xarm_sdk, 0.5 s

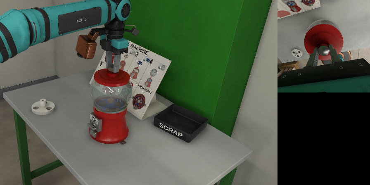R 578 226 302, 0 0 -100, 20 -98 0, 33. Camera 101 -700 776, 48 73 -48, 86 -50 9
arm.set_servo_cartesian([577.8, 226.3, 301.7, -180.0, 0.0, 11.8])
arm.set_gripper_position(253)

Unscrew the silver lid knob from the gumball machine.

arm.set_servo_cartesian([578.4, 225.9, 300.5, -180.0, 0.1, 10.8])
arm.set_gripper_position(354)
